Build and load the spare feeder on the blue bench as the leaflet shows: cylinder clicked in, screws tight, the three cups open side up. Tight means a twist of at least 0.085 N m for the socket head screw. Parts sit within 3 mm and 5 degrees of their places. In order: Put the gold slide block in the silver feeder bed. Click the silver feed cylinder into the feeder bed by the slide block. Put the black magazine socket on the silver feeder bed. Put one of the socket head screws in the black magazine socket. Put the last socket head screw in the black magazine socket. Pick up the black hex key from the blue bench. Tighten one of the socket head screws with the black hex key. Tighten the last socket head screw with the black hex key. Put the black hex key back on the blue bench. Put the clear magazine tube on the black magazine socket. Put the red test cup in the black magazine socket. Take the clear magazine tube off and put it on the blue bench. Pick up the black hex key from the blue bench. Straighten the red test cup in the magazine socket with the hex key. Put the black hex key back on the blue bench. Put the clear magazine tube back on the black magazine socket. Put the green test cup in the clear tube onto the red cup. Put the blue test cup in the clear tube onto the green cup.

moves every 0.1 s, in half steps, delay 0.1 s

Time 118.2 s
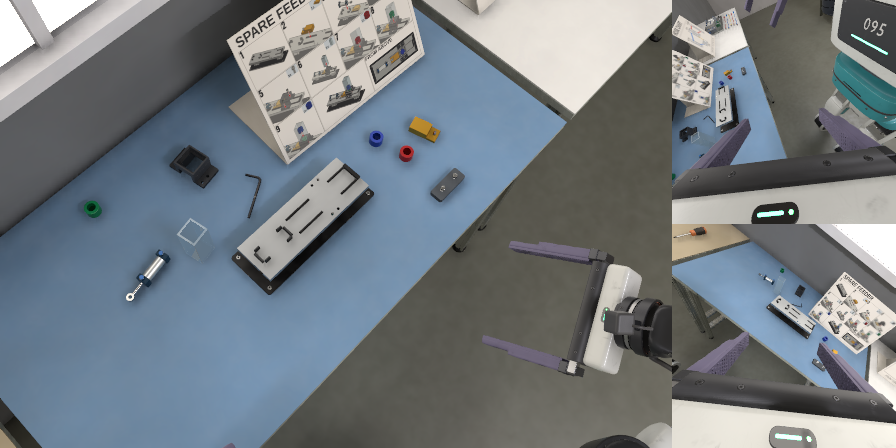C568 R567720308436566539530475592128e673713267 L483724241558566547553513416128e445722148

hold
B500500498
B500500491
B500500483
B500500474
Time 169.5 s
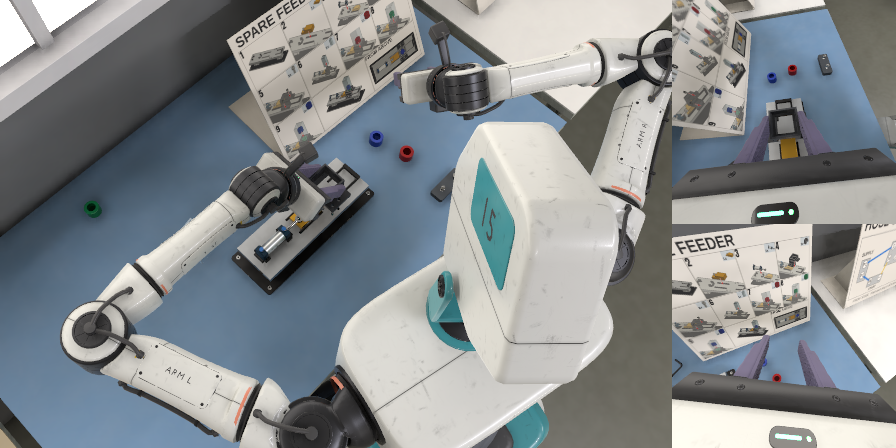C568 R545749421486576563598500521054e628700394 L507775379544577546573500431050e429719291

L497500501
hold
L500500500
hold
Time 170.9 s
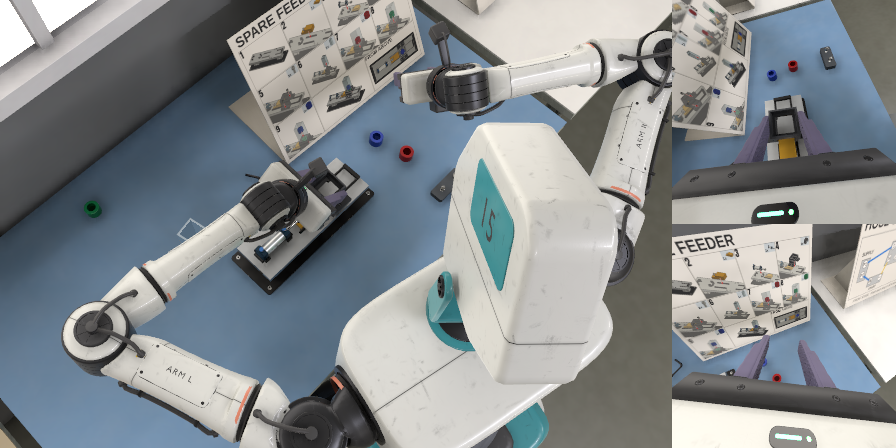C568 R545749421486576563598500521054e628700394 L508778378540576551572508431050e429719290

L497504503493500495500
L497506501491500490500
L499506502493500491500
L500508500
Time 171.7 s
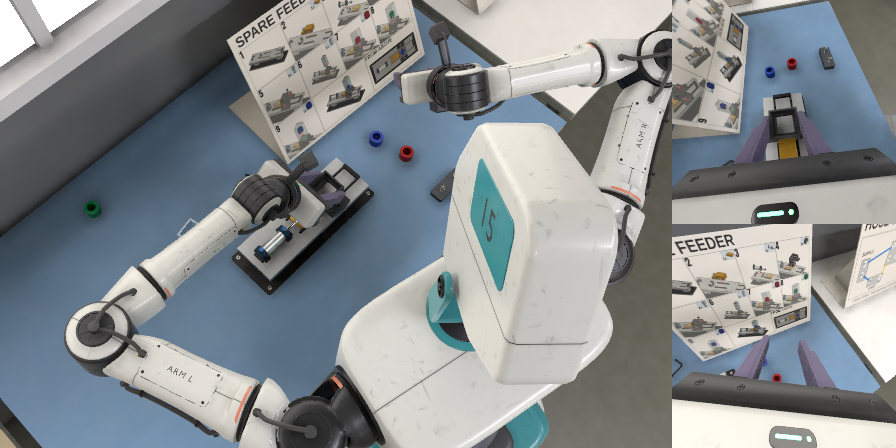C568 R545749421486576563598500521054e628700394 L507782379544577546573500431050e429722291

L500506500
hold
hold
R510514489492502499482 L501500498500500500522
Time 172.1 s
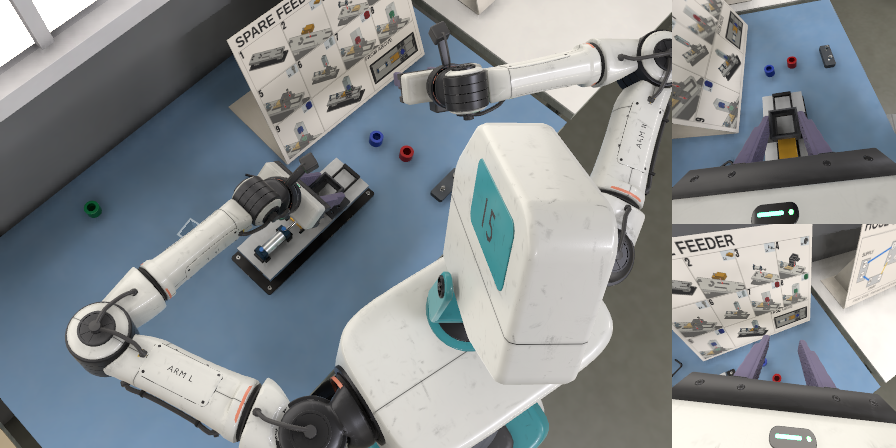C568 R545749421486576563598500521054e628700394 L507783379544577546573500431050e429722291

R523528479482504497500
R535540468474506497500
R544550463469508497500
R546554457467510496500e534514489
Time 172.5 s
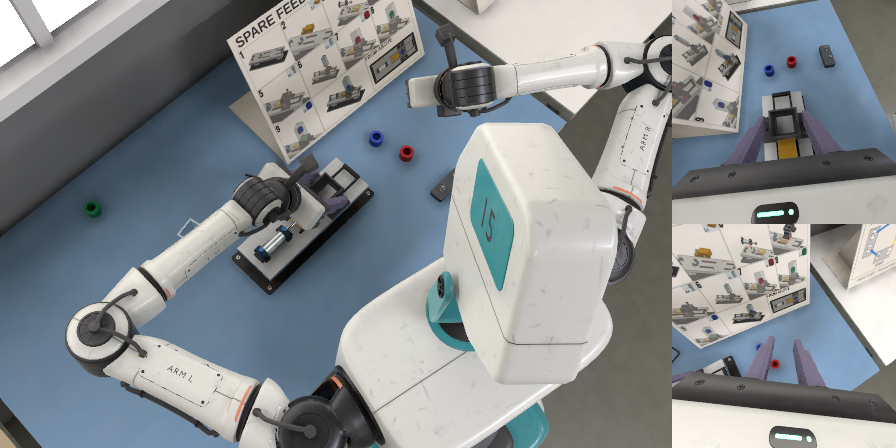C568 R553758415491587549599501517036e633703393 L507783379544577546573500431072e429722291

R546554455465510496500 L500496500
R546552455465508496500 L498478499
R548552458465508496500 L493458495
R546552457465510496500 L473444486500496500500
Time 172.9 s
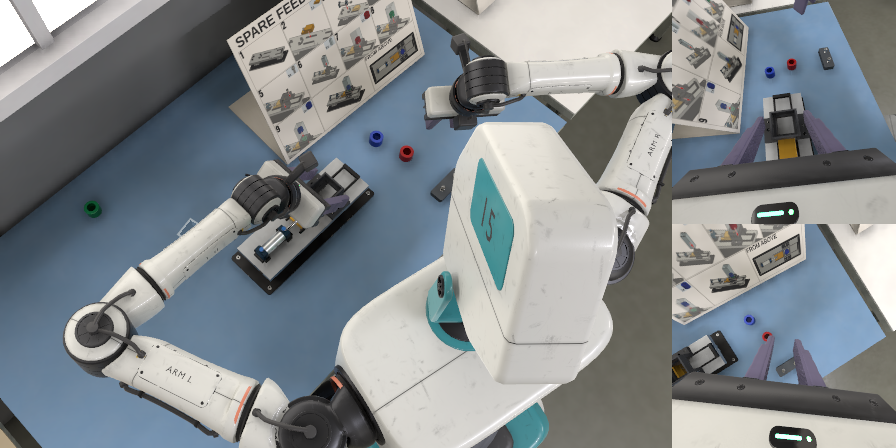C568 R563770405496597525600502509036e641708390 L506778378544577546573500431072e428720290

R544550457467510496500 L451436476500490500500
R538542461472508496500 L432444471500482500500e477468430
R531534469475506497500 L419454472500476500500
R520520482485504499500 L414460472498476499500
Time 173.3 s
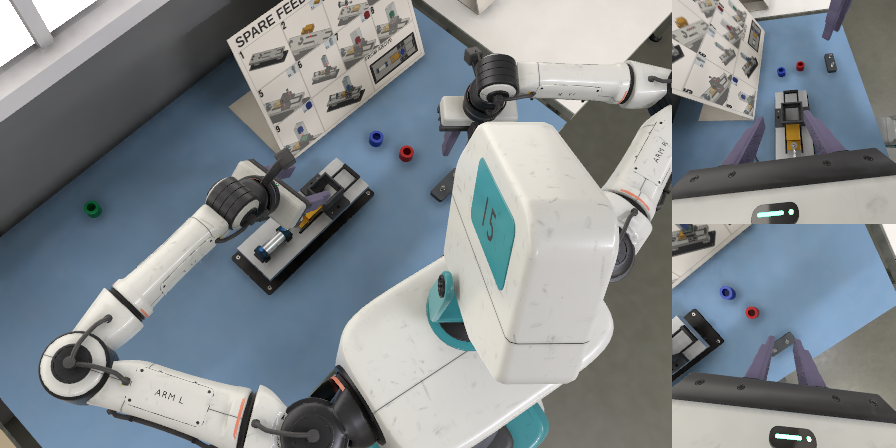C568 R572779396499600503600501503036e647712387 L492765372537577552581500441072e424714275

R509508493494500498500 L414460472498476499500
L414460472500474500500
R500502500 L412460472500474500500
L413460470499476502500
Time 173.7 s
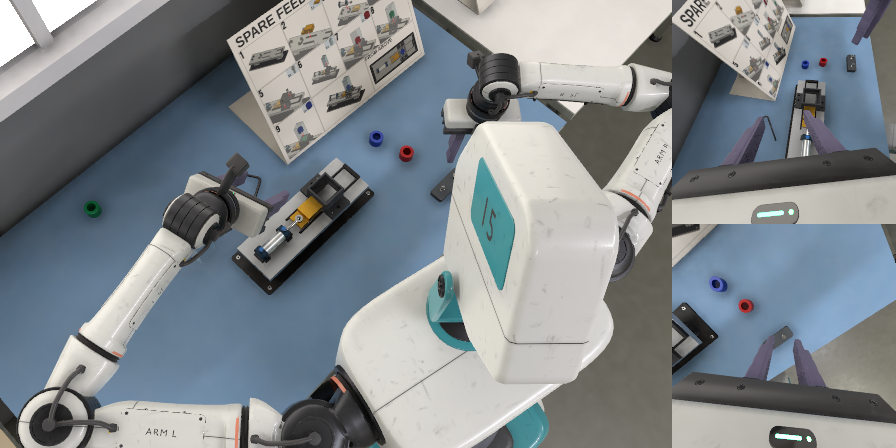C568 R573780395500600500600500503036e647713386 L473756366527577558591500458072e422712259

R500500500 L412460472499476502500
L412462472498474499500
L412462472500472500500
L413470470500472500500
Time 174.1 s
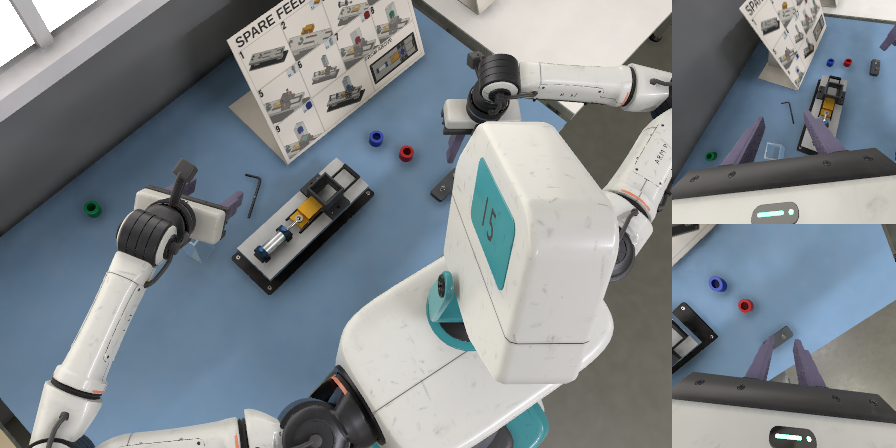C568 R573780395500600500600500503036e647713386 L453747359515577563597500477072e424712246

L419480472499472502500
L449508483499478502500
L479528494500484500500
L494524500
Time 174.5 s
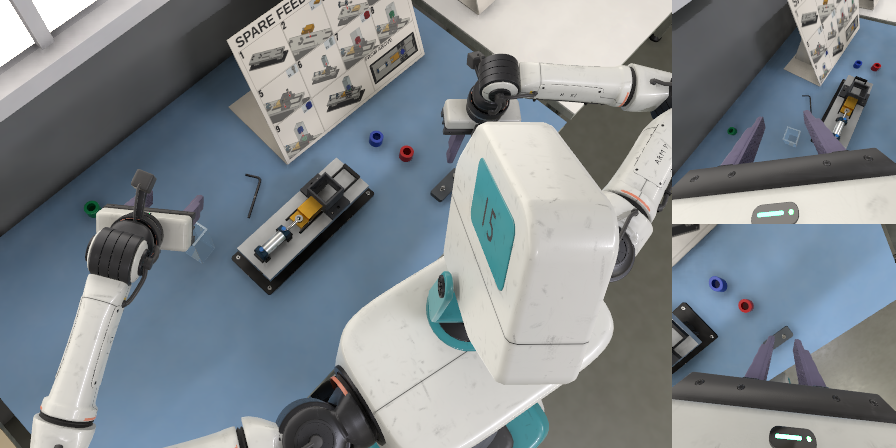C568 R573780395500600500600500503036e647713386 L441748355504577564600500494072e425714240

hold
hold
hold
R500518500
R500536500
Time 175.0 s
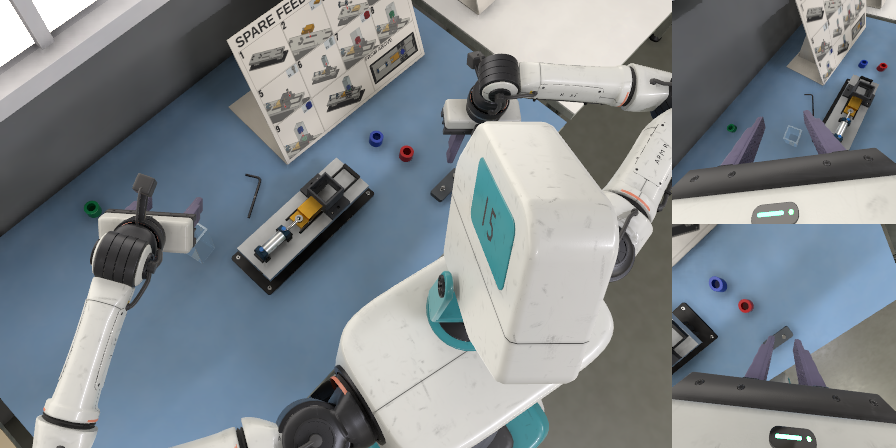C568 R573781396500600500600500503036e647713386 L441749355504577564600500495072e425714239

R500550500
R502556501
R502550501
R500538500
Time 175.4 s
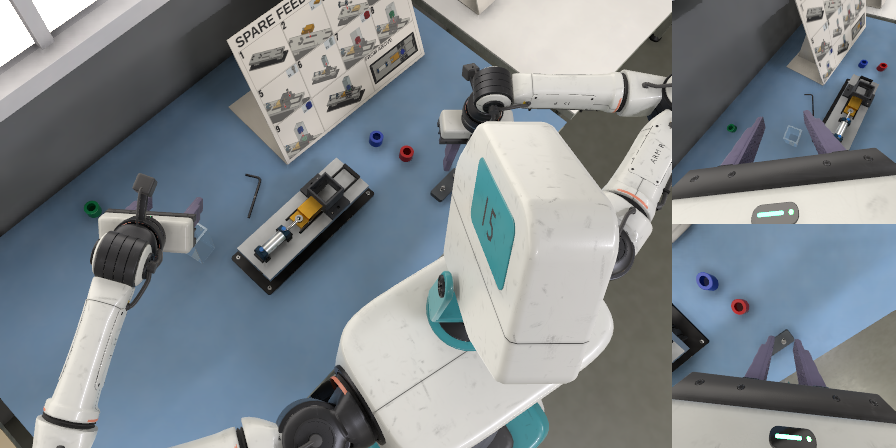C568 R573792396500600500600500503036e647716387 L441749355504577564600500495072e425714239

R501524498
R500512500
R500504500
hold
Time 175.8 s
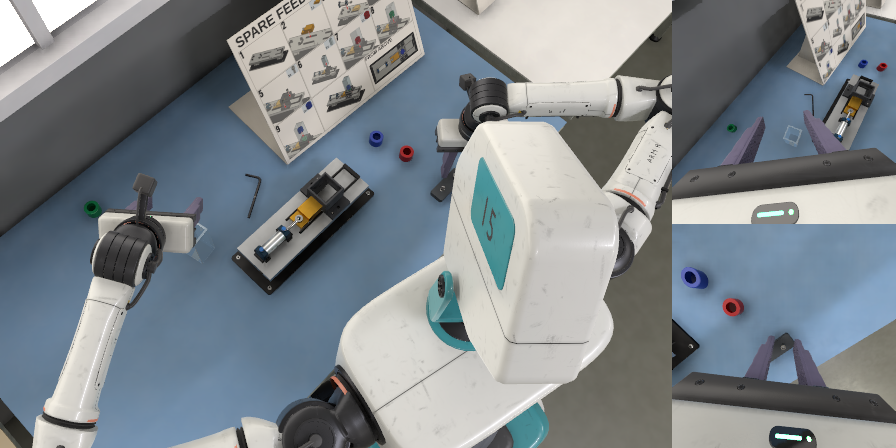C568 R573797395500600500600500503036e647717387 L441749355504577564600500495072e425714239

R500500500
hold
hold
R500500500500502500464
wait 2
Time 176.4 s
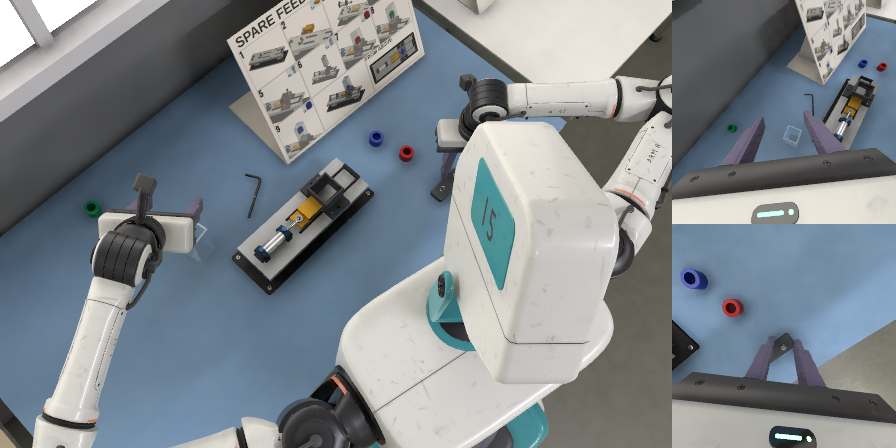C568 R573797395500600500600500502036e647718387 L441749355504577564600500495072e425714239

hold
hold
hold
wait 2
R500492500
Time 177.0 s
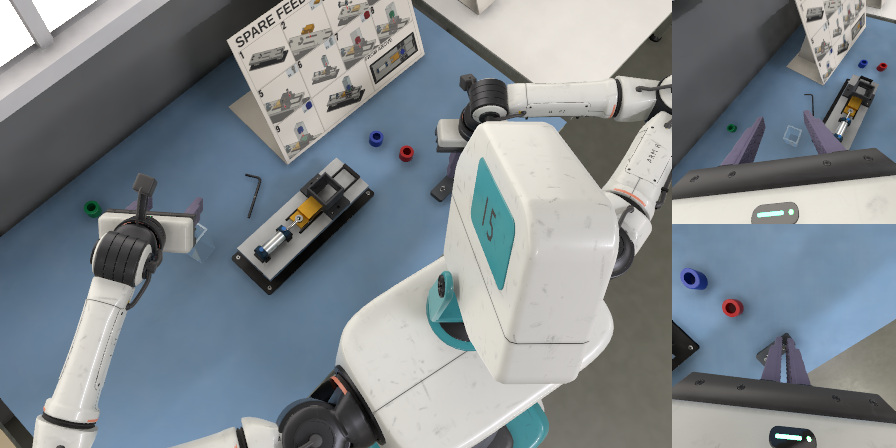C568 R573797395500600500600500502009e647718387 L441749355504577564600500495072e425714239

R500474500
R500456500
R500444500e503482497
R500442500e501478498 Le503490499
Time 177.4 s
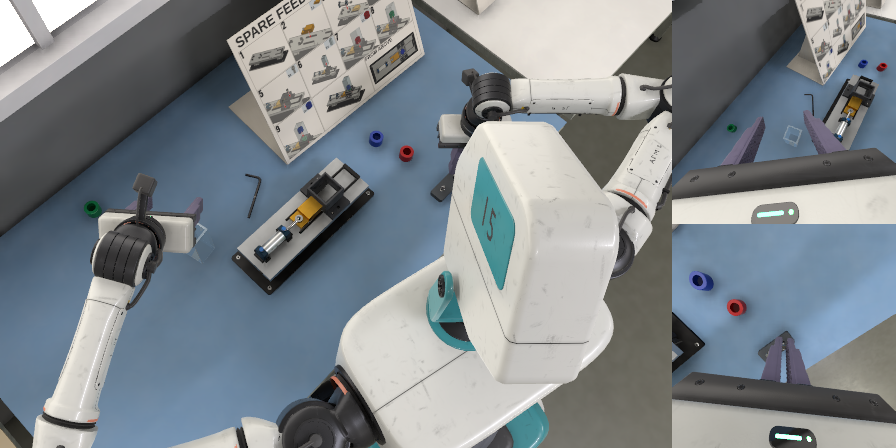C568 R573790395500600500600500502009e648715386 L441749355504577564600500495072e425714239

R501450498
R500466500 L500498500
hold
hold
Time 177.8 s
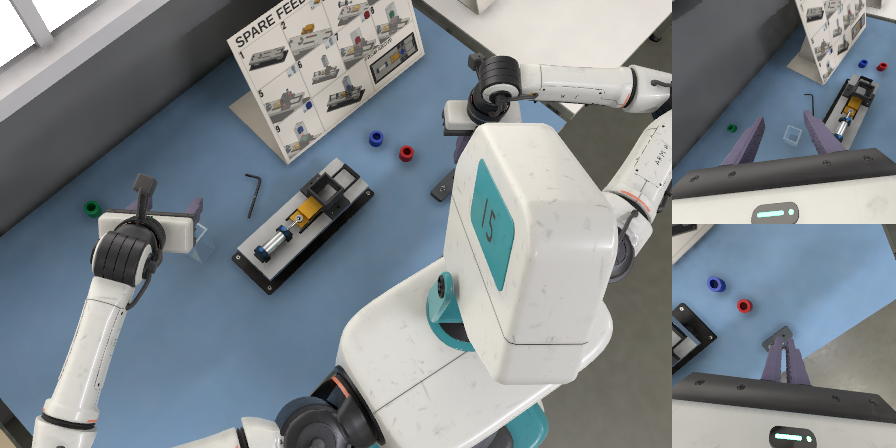C568 R573780396500600500600500502009e648713386 L441749355504577564600500495072e425713239

hold
R501500498
R488498498500496500500
R465494496500490500500
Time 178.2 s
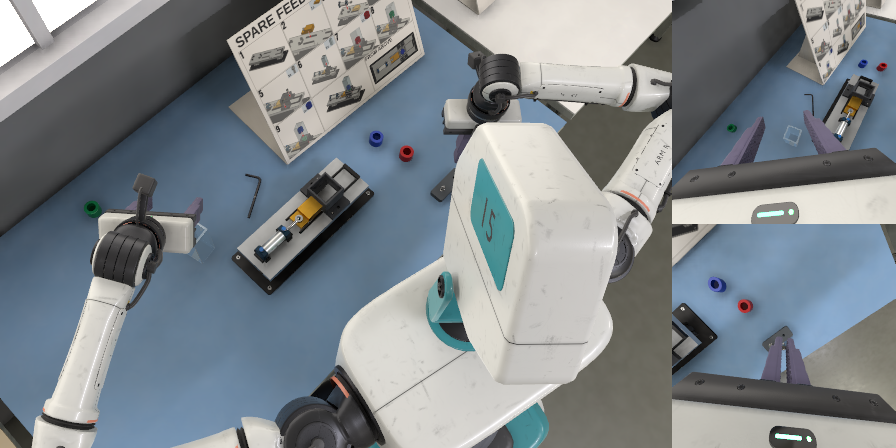C568 R572780395500600500600500503009e647712387 L441749355504577564600500495072e425713239

R441492491500484500500
R419488489500478500500
R406486489499474502500
R402486487499474502500e406476534
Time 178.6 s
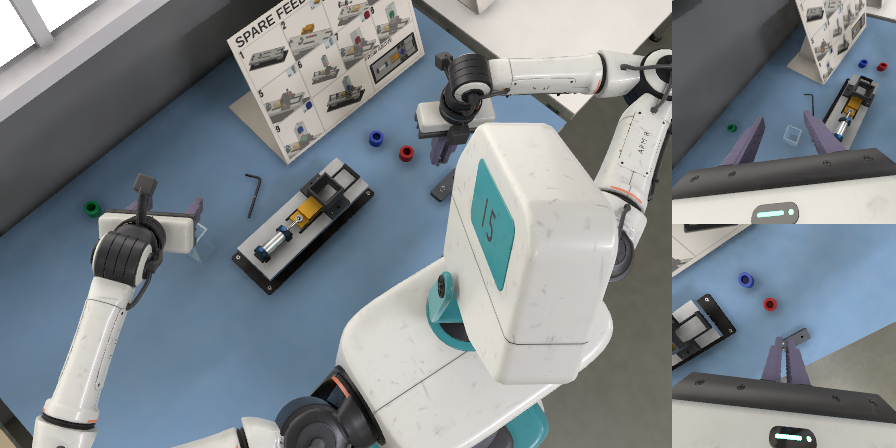C568 R556778393501600500598499519009e630709395 L441749355503577564600500495072e425713239

R403484485501474503500
R403484485501474503500
R403486485499474502500
R404486488499474502500
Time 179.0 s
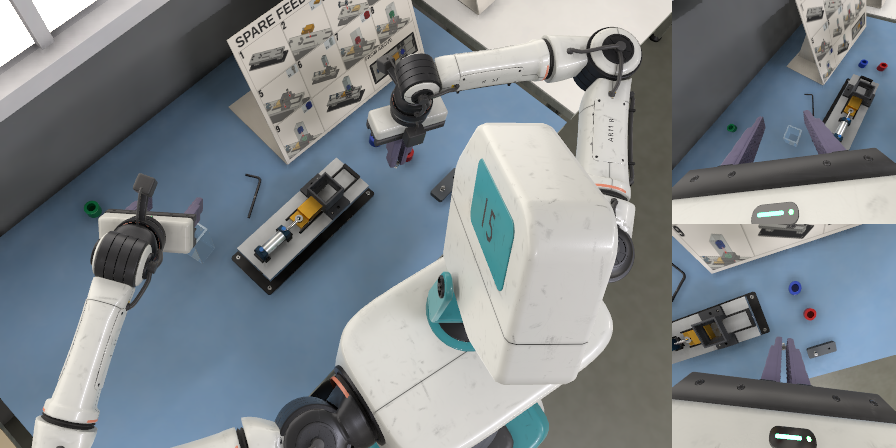C568 R534774390501600500592500539009e608705400 L441749355503577564600500495072e425713239

R404486488502474501500
R402486487501474503500
R402488487501472503500
R402490487501472503500
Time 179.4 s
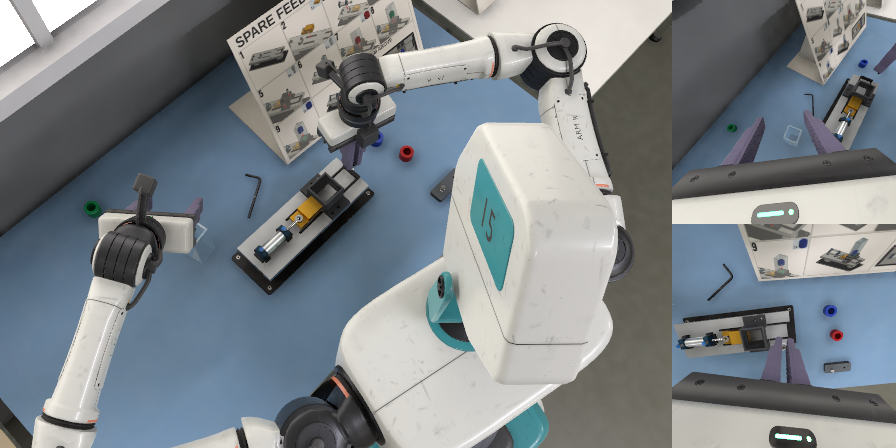C568 R512771386501600500582500557009e586704398 L441749355503577564600500495072e425713239

R415504488501472503500
R439528492501474503500
R465544498501482503500
R487548501500490500500
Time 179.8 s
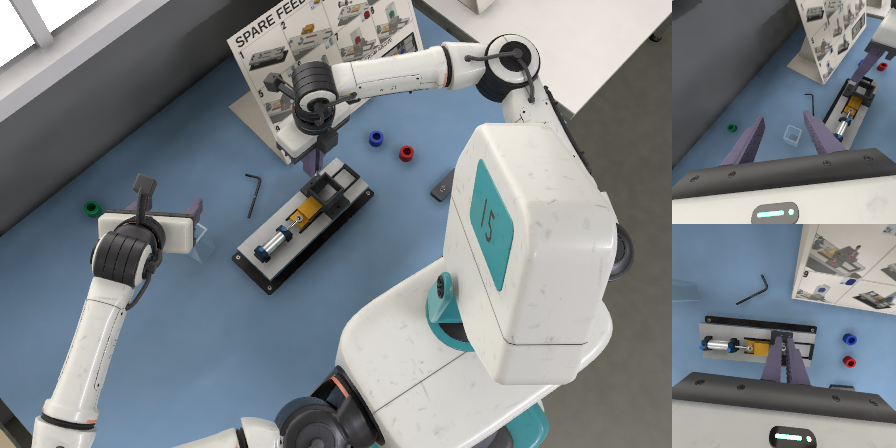C568 R498776384500600500570500571009e572707394 L441749355503577564600500495072e425713239

R497538501500496500500
R500520500
R502508501
hold
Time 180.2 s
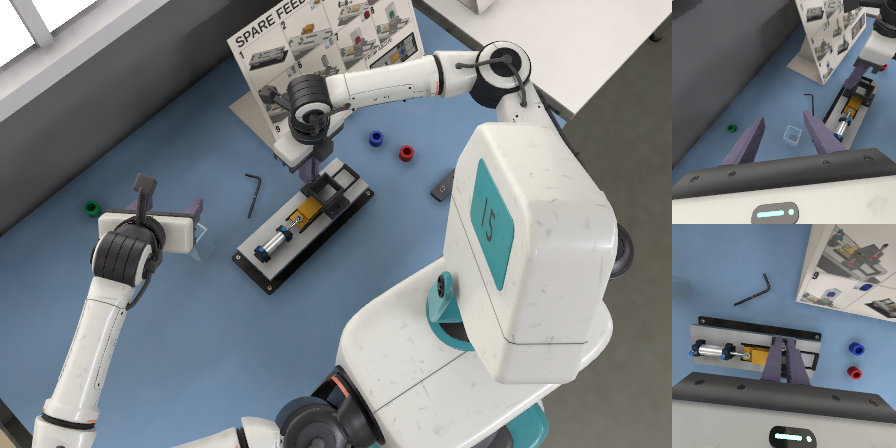C568 R498782384500600500569500572009e572710395 L441749355504577564600500495072e425713239

hold
R500500500
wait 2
R500504500
R501510498500498500500
R501512498
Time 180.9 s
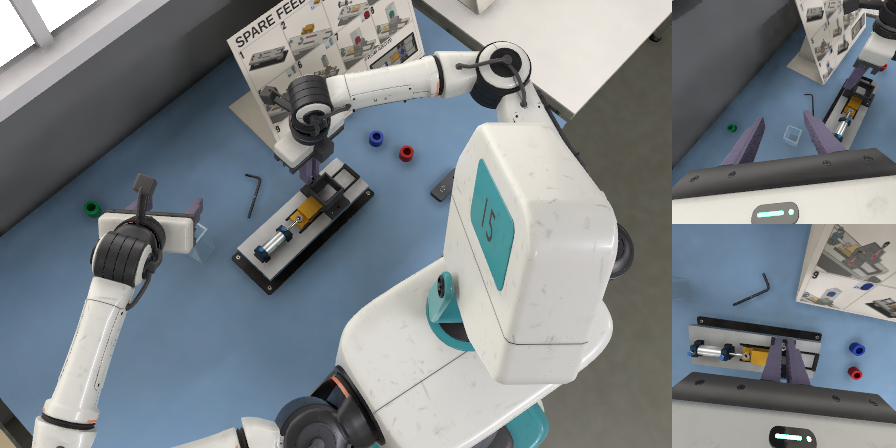C568 R498783384500600500569500573009e572711395 L441749355504577564600500495072e425713239

R500508500e498498499
R500504500e498496499
Re498496499
hold
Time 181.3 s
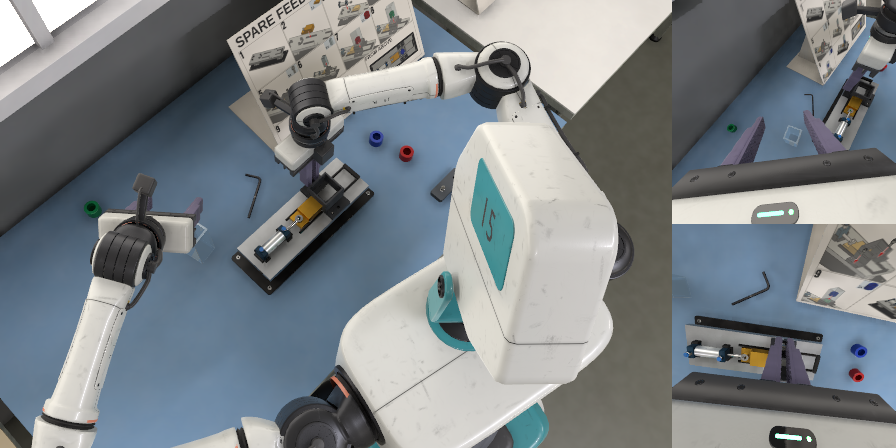C568 R498784384500600500568500573009e572710395 L441749355504577564600500495072e425712239

hold
R500506500
R500512500
R500510500
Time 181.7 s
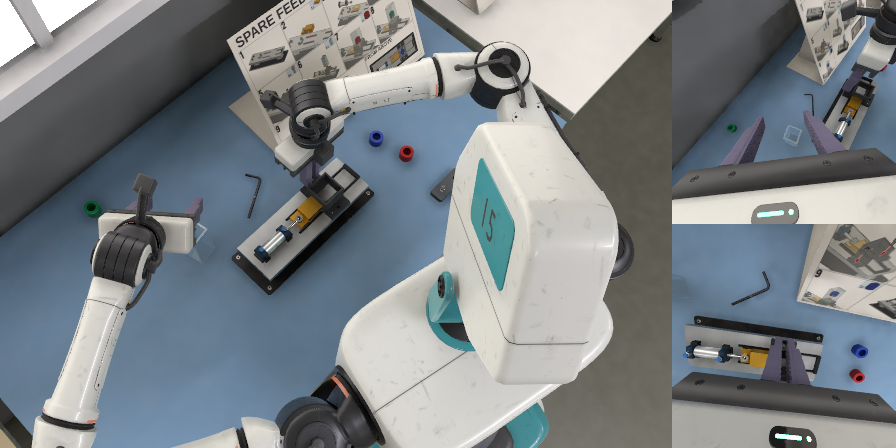C568 R498785384500600500569500573009e572711395 L441749355504577564600500495072e425712239

hold
hold
R500502500500500500527
hold
hold
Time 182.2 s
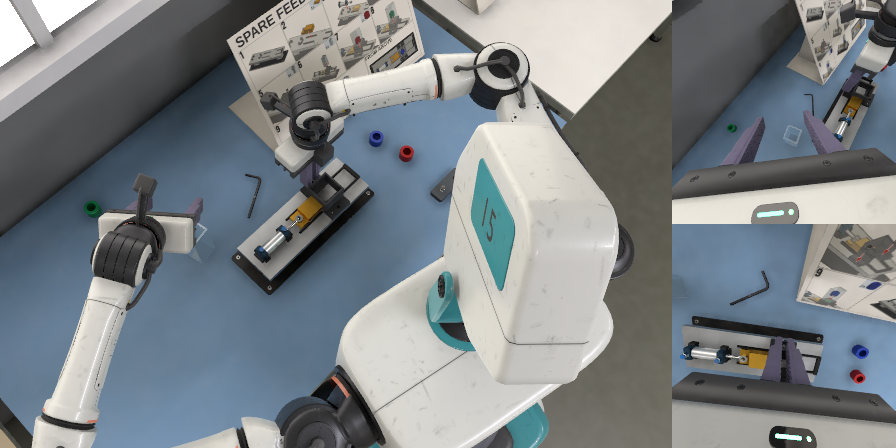C568 R498786384500600500568499573023e572711395 L441749355504577564600500495072e425712239

hold
hold
hold
R500486500
R500462500
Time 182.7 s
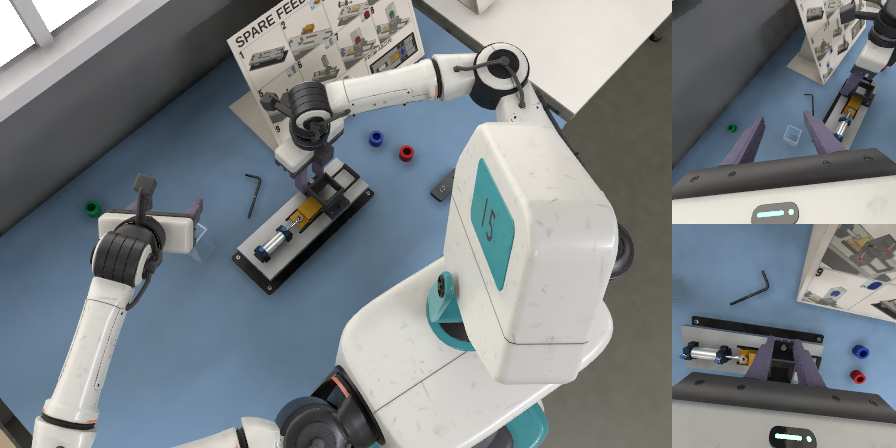C568 R498785384500600500568500573036e572711395 L441749355504577564600500495072e425712239

R500434500499496502500
R502416501499488502500
R521428501501478503500
R552464502502470505500
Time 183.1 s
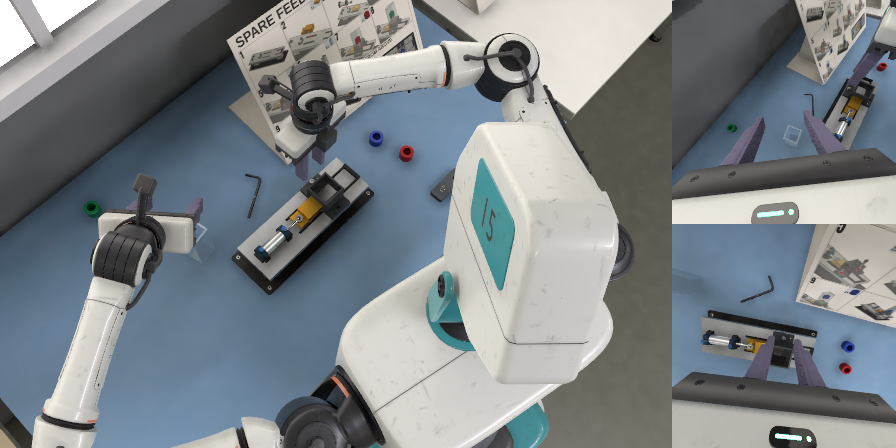C568 R499769384498600501561500579036e575703395 L441749355504577564600500495072e425712239

R576494503500466506500
R588510505500464506500
R592518504500462504500
R595522503500462504500
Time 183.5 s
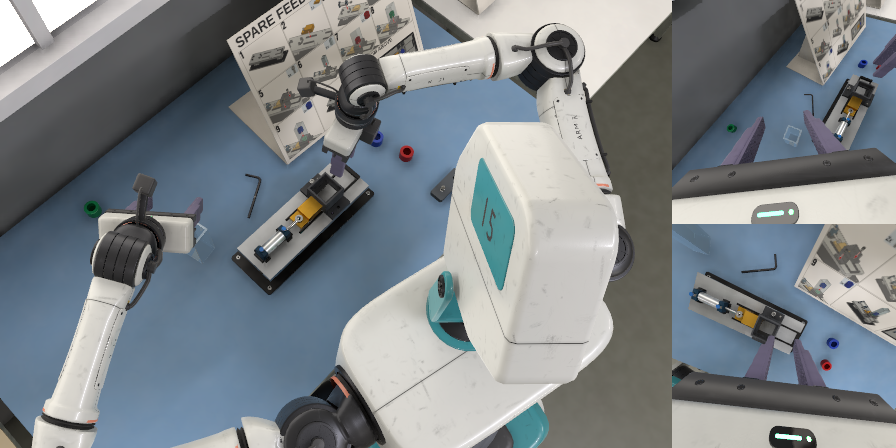C568 R518770385493600501537502593036e597705400 L441749355504577564600500495072e425712239

R595522503500462504500
R597522504500464504500
R597520504500464504500
R596520501500464504500
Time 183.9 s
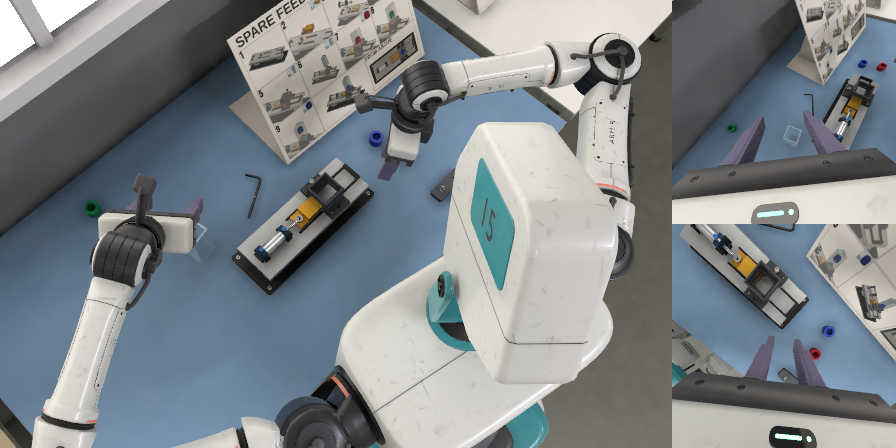C568 R539774386488599499509502600036e622711398 L441749355504577564600500495072e425712239

R596522501500464504500
R595522503500462504500
R588520503501464503500
R576516503501470503500
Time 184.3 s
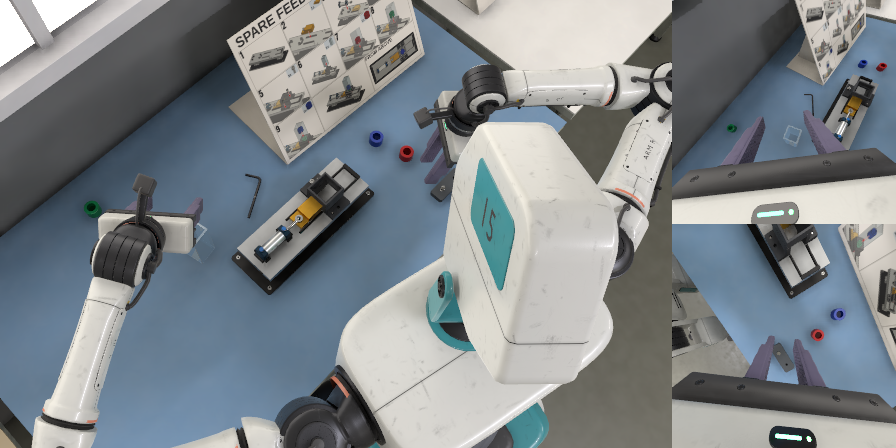C568 R560779387484599496481501598036e646716388 L441749355504577564600500495072e425712239

R555512501501480503500
R527506502500490500500
R508502501
R502500501
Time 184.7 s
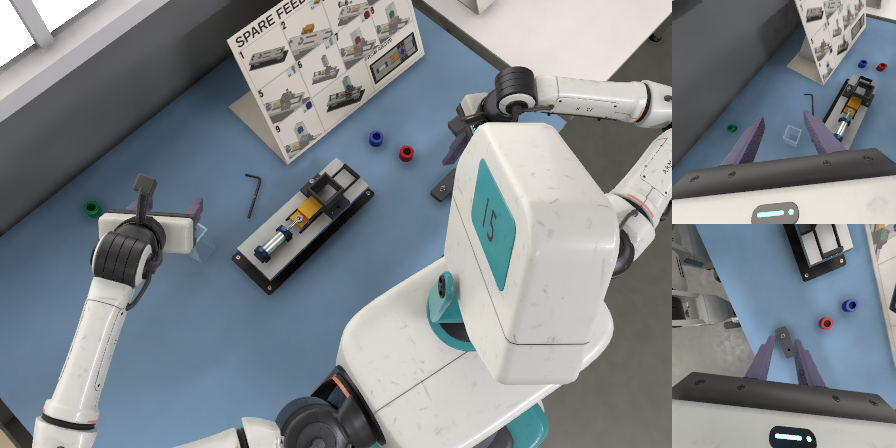C568 R568781387483598495472500596036e654718382 L441749355504577564600500495072e425712239

R502500501500500500500
R500500500
hold
hold
hold
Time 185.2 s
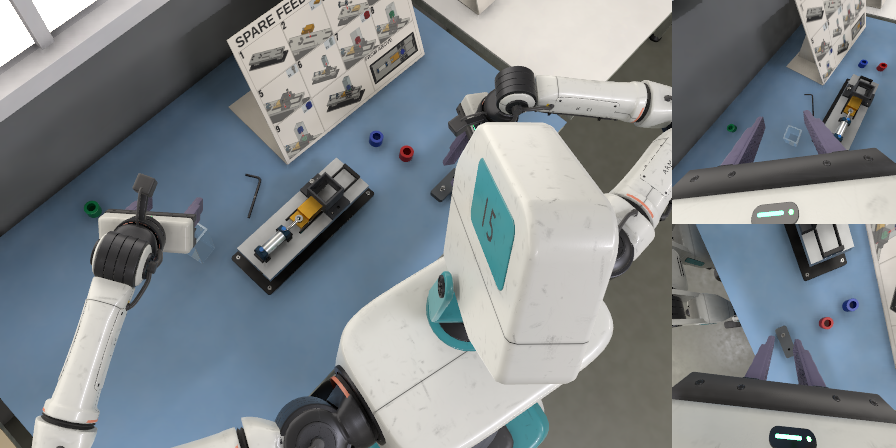C568 R568781387483598495471500596036e654718381 L441749355504577564600500495072e425712239

R498516499
R496536499
R497550497
R497556497
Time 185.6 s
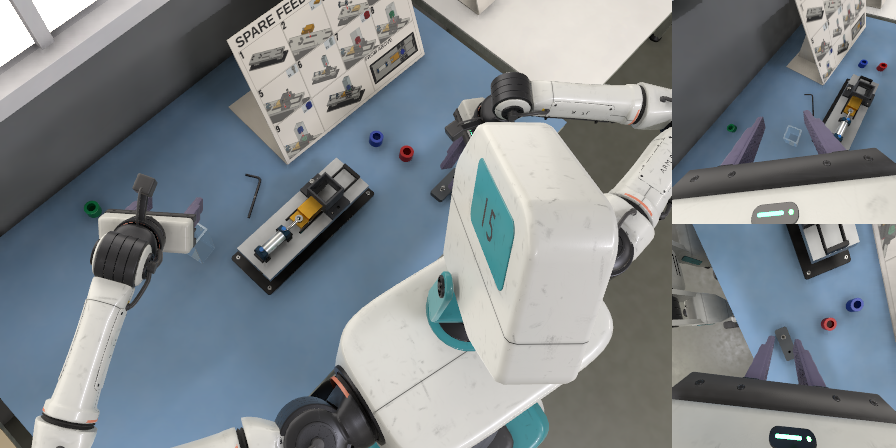C568 R567788387483598495472500596036e653719382 L441749355504577564600500495072e425712239

R497550497e496504505
R498540499
R499522502
R500512500
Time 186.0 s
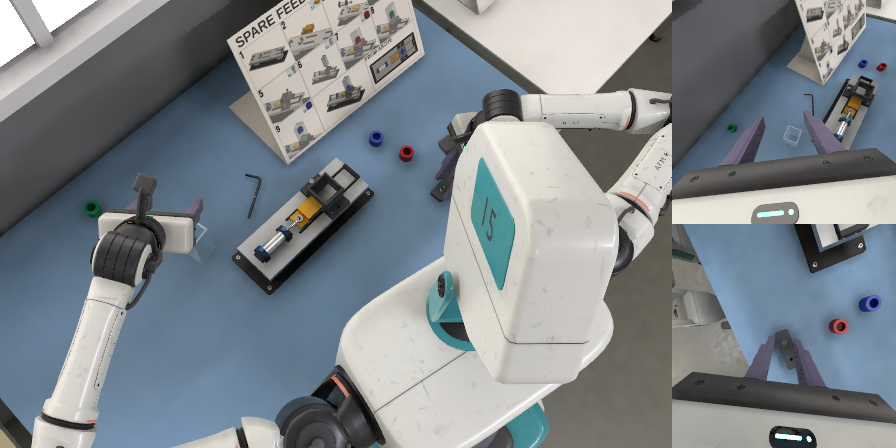C568 R567796386483598495471500596036e652720383 L441749355504577564600500495072e425712239

hold
hold
hold
R500500500500500500464
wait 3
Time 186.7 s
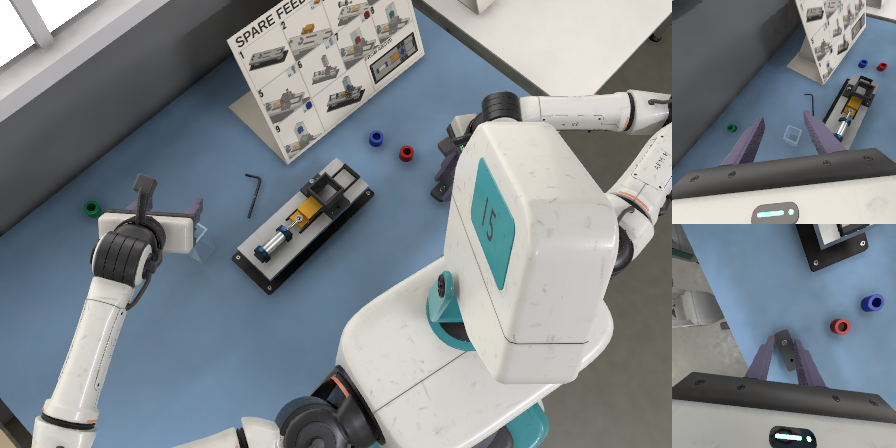C568 R567797386483598495472500596033e652721383 L441749355504577564600500495072e425712239

hold
hold
hold
hold
R500490500
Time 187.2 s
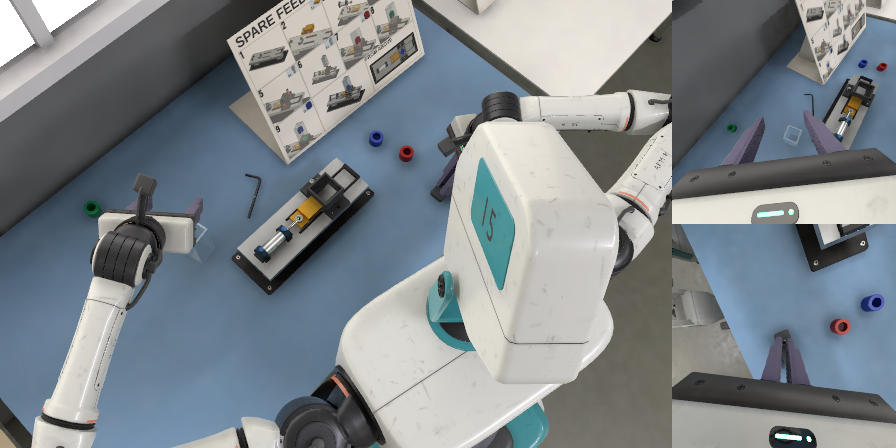C568 R567797386483598495472500596008e652721383 L441749355504577564600500495072e425712239

R500474500
R502458501
R502444501
R502442501
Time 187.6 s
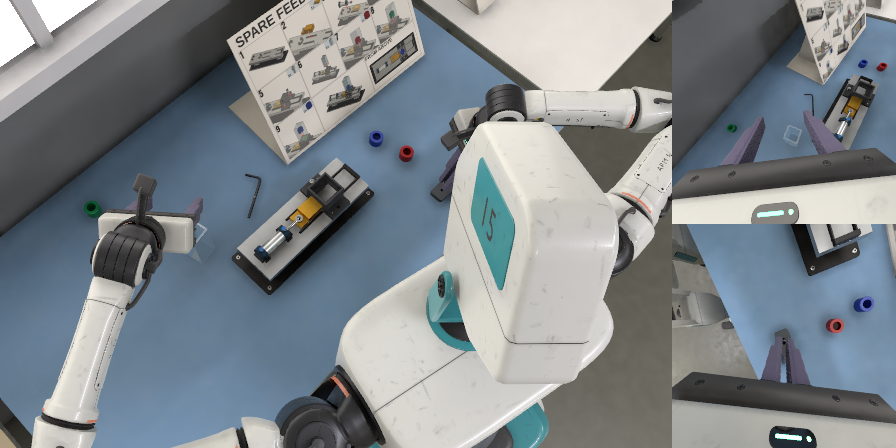C568 R567788386483598495472500596008e653719382 L441749355504577564600500495072e425712239

R500450500
R500466500
R500486500
hold
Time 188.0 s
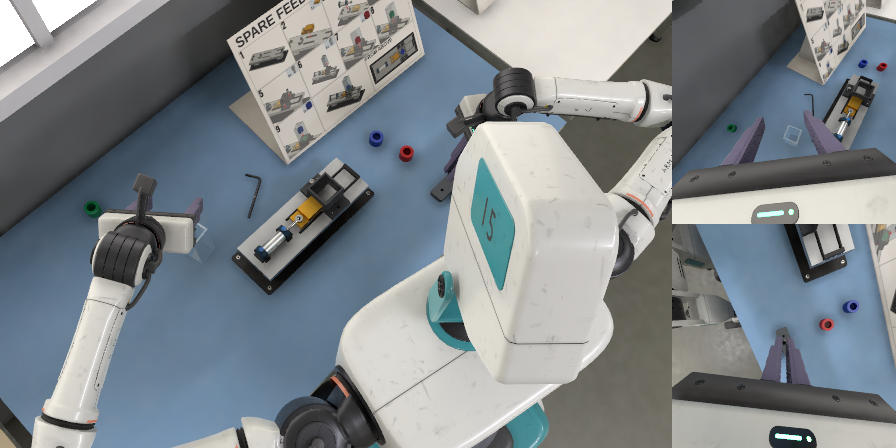C568 R567780386483598495472500596008e653717382 L441749355504577564600500495072e425712239

hold
hold
R484500496500508500500
R467498490500518500500
R452496486500526500500
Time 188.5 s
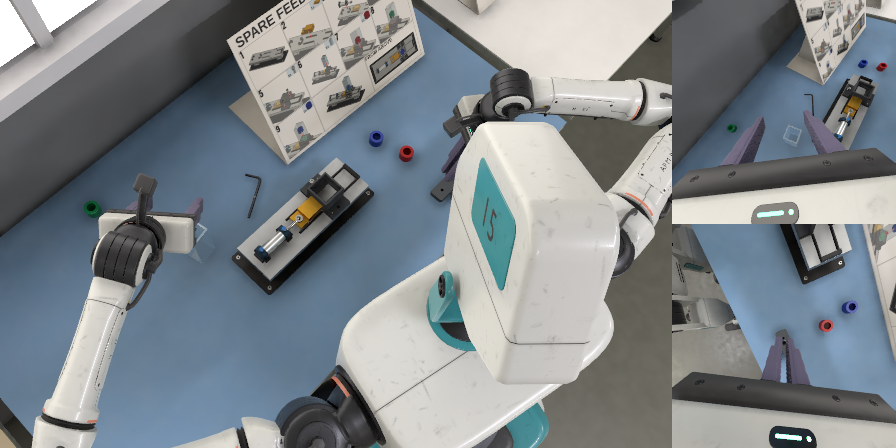C568 R564780385483598496478500598008e650717384 L441749355503577564600500495072e425712239

R440496482500530500500e445484539
R436496483500534500500
R436494483501536503500
R435494480501536503500
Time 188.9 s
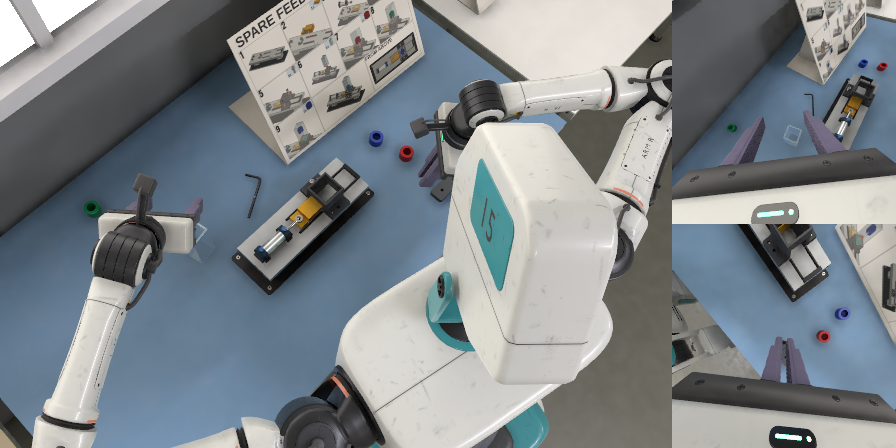C568 R550779381483599501504500600008e636714393 L441749355503577564600500495072e425713239

R435494480499534502500
R436494483499534502500
R436496483500536500500
R437496481500536500500
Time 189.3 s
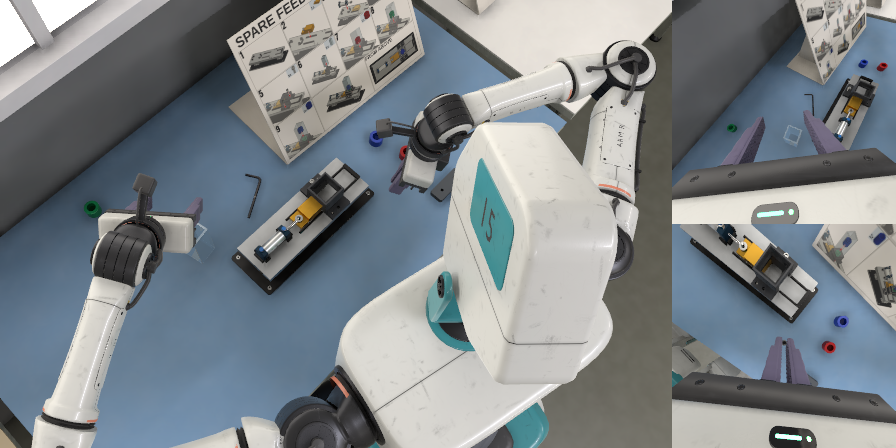C568 R536778377484599505530500595008e617712399 L441749355503577564600500495072e425713239

R437494481499536502500
R436494483499536502500e418482504
R437496481500534500500
R440496482502532501500
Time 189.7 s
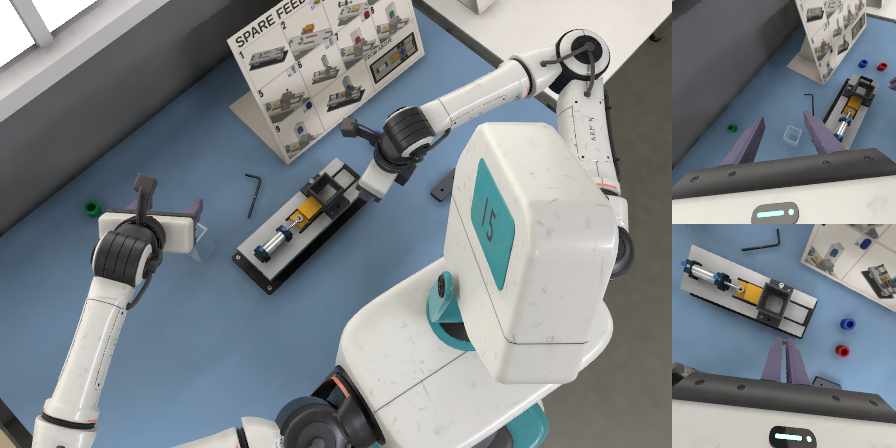C568 R522777373486599509555500584008e598708400 L441749355503577564600500495072e425712239

R446500484501530503500
R462514488499522502500
R479528494499512502500
R492524499
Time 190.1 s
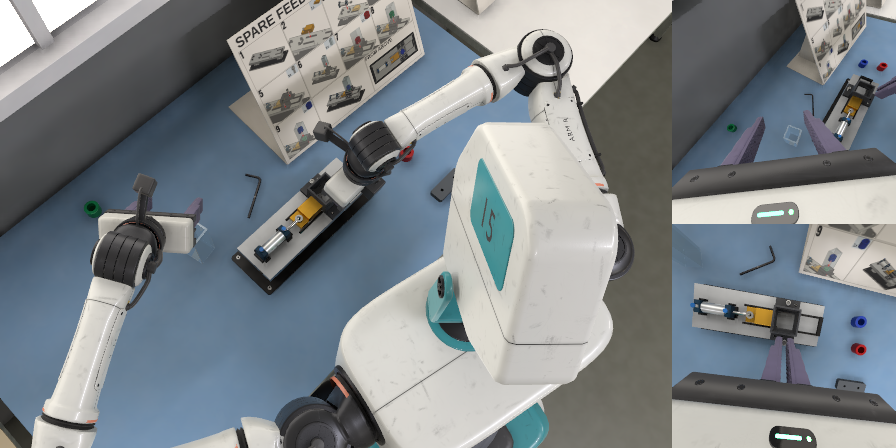C568 R513780370487598512568500573008e587709399 L441749355504577564600500495072e425712239

R498514499
R501506498500500500500
hold
hold
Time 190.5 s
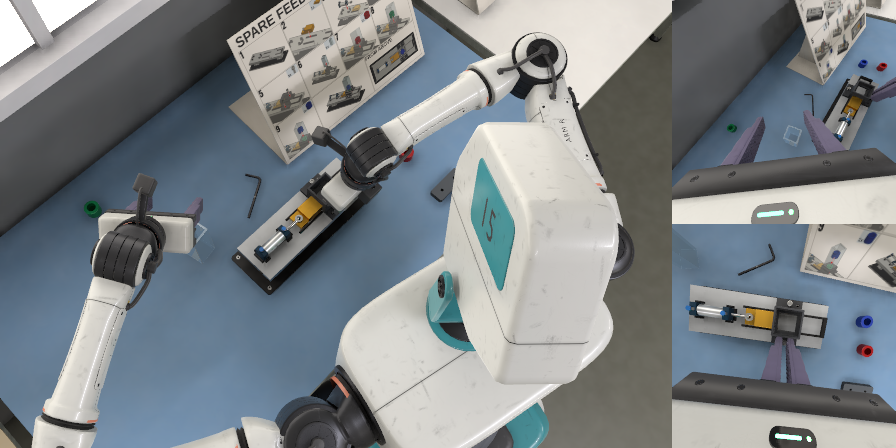C568 R513782370487598512569500573008e586710399 L441749355504577564600500495072e425712239

R500504500
R500510500
R500512500
R500508500
R500504500
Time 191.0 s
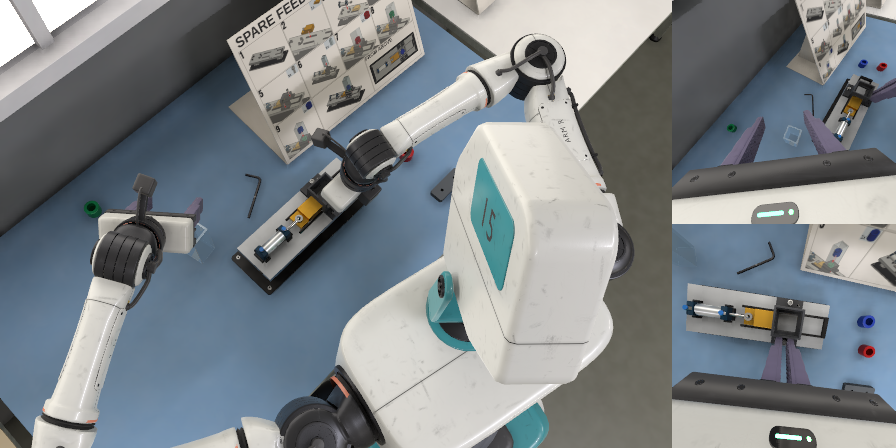C568 R513784370487598512569500573008e586711399 L441749355504577564600500495072e425712239

hold
hold
R500506500
R500512500
